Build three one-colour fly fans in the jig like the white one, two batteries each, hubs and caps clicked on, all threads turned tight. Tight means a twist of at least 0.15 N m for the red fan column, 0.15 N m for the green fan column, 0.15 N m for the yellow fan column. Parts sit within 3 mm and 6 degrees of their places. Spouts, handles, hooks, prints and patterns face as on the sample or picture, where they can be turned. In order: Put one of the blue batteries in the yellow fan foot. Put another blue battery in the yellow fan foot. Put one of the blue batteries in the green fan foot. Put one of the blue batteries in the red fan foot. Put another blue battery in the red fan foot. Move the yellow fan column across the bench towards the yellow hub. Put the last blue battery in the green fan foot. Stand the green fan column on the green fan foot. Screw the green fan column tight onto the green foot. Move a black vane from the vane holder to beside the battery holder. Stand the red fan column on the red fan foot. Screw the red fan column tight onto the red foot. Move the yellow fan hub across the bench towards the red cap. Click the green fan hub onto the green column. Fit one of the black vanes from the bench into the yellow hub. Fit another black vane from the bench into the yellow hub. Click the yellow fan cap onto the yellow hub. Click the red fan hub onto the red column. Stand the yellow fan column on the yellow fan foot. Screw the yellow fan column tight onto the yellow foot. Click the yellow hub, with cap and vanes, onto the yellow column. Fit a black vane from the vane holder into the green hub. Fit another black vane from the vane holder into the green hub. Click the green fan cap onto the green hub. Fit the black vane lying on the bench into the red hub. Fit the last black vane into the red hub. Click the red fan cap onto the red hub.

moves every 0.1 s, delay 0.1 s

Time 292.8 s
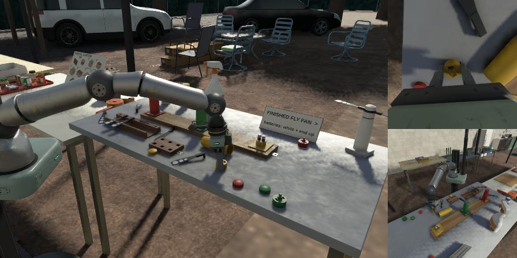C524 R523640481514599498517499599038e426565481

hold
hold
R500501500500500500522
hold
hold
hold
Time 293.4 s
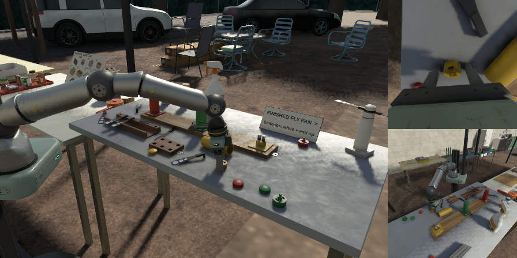C524 R523640481514599498517499599060e426565481

R500492500
R500479500
R501472499500502499500
R503474497500506498500
R505482494500511497500
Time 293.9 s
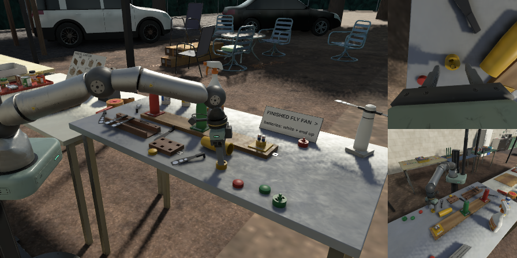C524 R523632481515599498520499598060e425562481

R506491492501515496500
R507496490502517495500
R508498490502518494500
R508498490501518494500
R508497490502518494500
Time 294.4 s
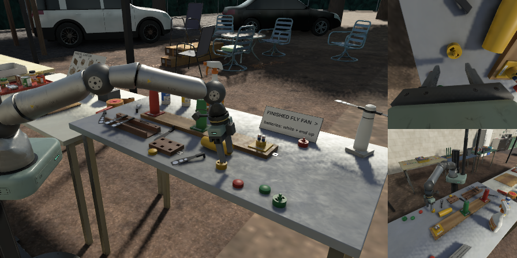C524 R527628476523597495548494588060e424560481

R508497490503517494500
R507497490503517494500
R508498490503518494500
R508497490503518494500
R508497490503517494500
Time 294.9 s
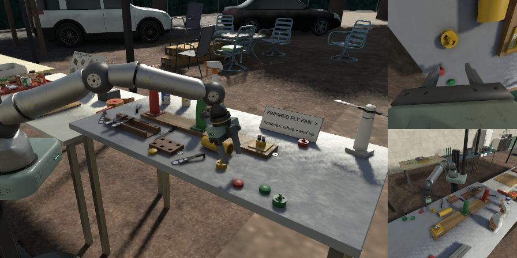C524 R531626470531595491573483566060e424559481

R507497490504517493500
R507498490504517493500
R508497490504516493500
R508497490505516493500
R508497489505517492500
